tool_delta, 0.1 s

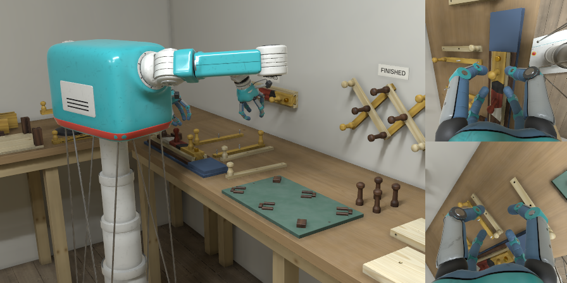R 146 457 1910, 33 88 34, -76 46 -46, 55, tips 0 -34 123, 35 0 123, 0 35 123, -34 0 123. L -138 496 1970, 45 90 -1, -21 10 -97, 44, tips 0 28 123, 29 0 123, 0 -29 123, -29 0 123. Base. Camera 1519, -1 29 96, 100 3 0

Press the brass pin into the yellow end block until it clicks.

done
